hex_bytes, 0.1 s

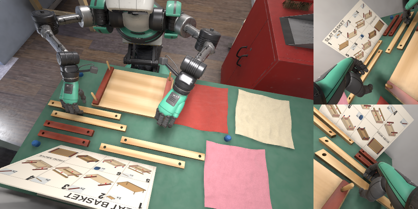R -338 668 355, 0 100 1, -15 1 -99, 36, tips 15 21 124, 21 73 125, 4 72 126, -12 73 122, -28 75 109. L 38 578 269, 0 100 1, 63 0 78, 38, tips 15 -20 124, 21 -73 126, 4 -73 125, -13 -74 121, -28 -76 110. Base. Camera 1511, 1 88 48, 100 -1 0

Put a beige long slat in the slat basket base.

7FA7FF8047FF80081D9EF8008008008008008008008008008008008008008008007D27A97FC7FB80672E9BB800800800800800800800800800800800800800800800800800800
